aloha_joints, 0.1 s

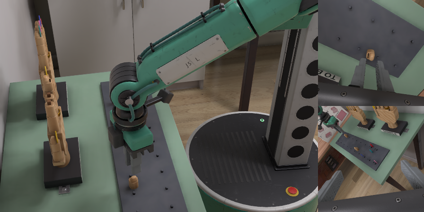R joints 89 44 -74 134 -104 50 -125, 457 9 261, 31 77 -55, 75 -56 -36, 110. L joints -29 121 -3 92 121 -58 24, 508 607 72, 0 0 -100, -39 92 0, 20. Torso joints 549. Base. Camera 515 1314 787, -7 -78 -62, -100 9 0
[-0.499, 2.113, -0.048, 1.613, 2.107, -1.008, 0.411, 0.18, 1.556, 0.774, -1.294, 2.332, -1.821, 0.865, -2.190, 1.00, 0.549, 0.000, 0.000, 0.000]

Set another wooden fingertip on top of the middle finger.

[-0.518, 2.105, -0.044, 1.611, 2.099, -0.992, 0.416, 0.18, 1.555, 0.775, -1.294, 2.332, -1.821, 0.865, -2.190, 1.00, 0.549, 0.000, 0.000, 0.000]
